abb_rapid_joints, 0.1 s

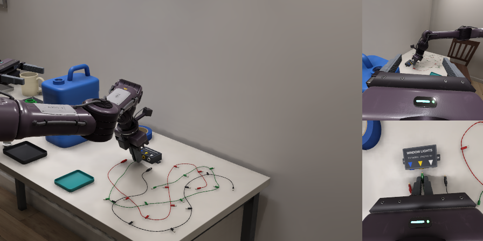R joints 75 15 -79 50 -66 -23 -62, 687 -96 25, 34 5 -94, -1 -100 -5, 7. L joints 1 49 18 117 -58 28 -126, 486 189 294, 42 -90 -7, -91 -42 -1, 110. Torso joints 647. Camera -378 -1153 790, 71 58 -38, 64 -76 4
T_ROB_R: MoveAbsJ [75.1,14.8,-79.1,50.4,-65.9,-23.3,-62.1], vmax, fine, tool0;
T_ROB_R: g_MoveTo 6.6;
T_ROB_L: MoveAbsJ [1.4,49.0,17.6,117.3,-58.0,27.9,-125.6], vmax, fine, tool0;
T_ROB_L: g_MoveTo 110.0;
Set_torso [647.1];

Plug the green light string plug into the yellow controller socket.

T_ROB_R: MoveAbsJ [75.5,13.7,-79.2,47.8,-65.9,-22.1,-63.7], vmax, fine, tool0;
T_ROB_R: g_MoveTo 0.0;
